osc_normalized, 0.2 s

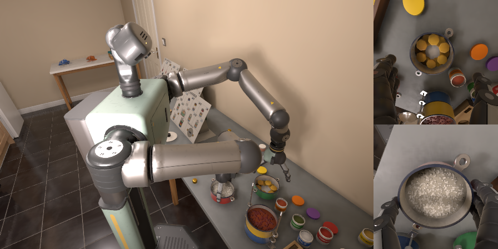R 362 111 827, -1 0 -100, 26 97 0, 119, tips 0 -69 145, 23 66 147, 0 67 147, -23 65 147. L 590 147 918, 1 0 -100, 90 -43 1, 126, tips 0 76 145, 23 -74 146, 0 -74 147, -23 -74 147. Base. Camera 336 -572 1665, -16 82 -55, 99 14 -7

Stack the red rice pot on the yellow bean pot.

[0.000, 0.000, 0.000, 0.000, 0.000, 0.000, -0.89, 0.000, -0.001, 0.005, 0.000, -0.020, 0.001, 0.000, 0.008, 0.002, 0.000, -0.011, 0.003, 0.000, 0.000, 0.000, 0.000, 0.000, 0.000, -1.00, 0.000, 0.000, 0.000, 0.000, 0.000, 0.000, 0.000, 0.000, 0.000, 0.000, 0.000, 0.000, 0.000, 0.000, 0.000]
